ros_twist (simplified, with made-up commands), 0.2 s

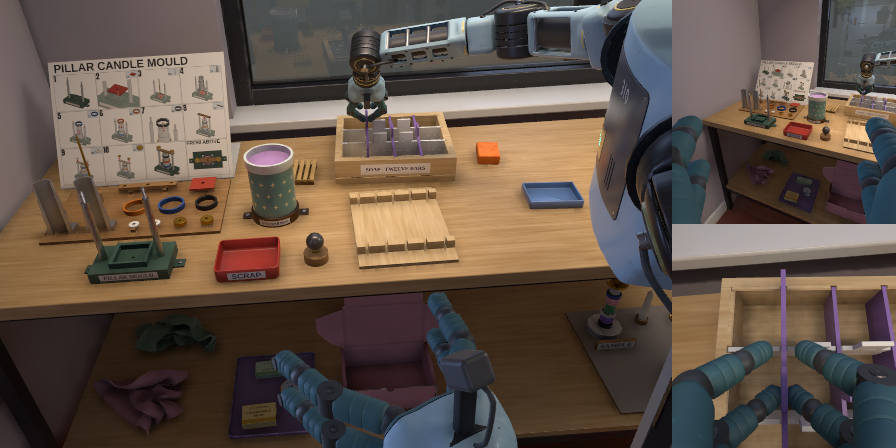R 569 -585 126, 15 -54 -83, -96 -27 0, 15, tips 19 -15 131, 19 16 131, -19 8 129, -19 -8 129. L 315 357 349, 70 -71 -8, -72 -70 -3, 112, tips 19 66 131, 19 -66 131, -19 -66 131, -19 66 131. Base. Camera 236 647 677, 27 -78 -57, -95 -30 -5

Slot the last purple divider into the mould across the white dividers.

right_twist: {linear: {x: 0.003, y: -0.007, z: -0.042}, angular: {x: 0.05, y: -0.01, z: 0.00}}
right_gripper: {position: 0.015}
right_thumb: {thumb_x: 0.000, thumb_y: 0.000, thumb_z: 0.000}
right_index: {index_x: 0.000, index_y: 0.000, index_z: 0.000}
right_middle: {middle_x: 0.000, middle_y: 0.000, middle_z: 0.000}
right_ring: {ring_x: 0.000, ring_y: 0.000, ring_z: 0.000}
left_twist: {linear: {x: 0.000, y: 0.000, z: 0.000}, angular: {x: 0.00, y: 0.00, z: 0.00}}
left_gripper: {position: 0.112}
left_thumb: {thumb_x: 0.000, thumb_y: 0.000, thumb_z: 0.000}
left_index: {index_x: 0.000, index_y: 0.000, index_z: 0.000}
left_middle: {middle_x: 0.000, middle_y: 0.000, middle_z: 0.000}
left_ring: {ring_x: 0.000, ring_y: 0.000, ring_z: 0.000}
cmd_vel: {linear: {x: 0.000, y: 0.000}, angular: {z: 0.00}}
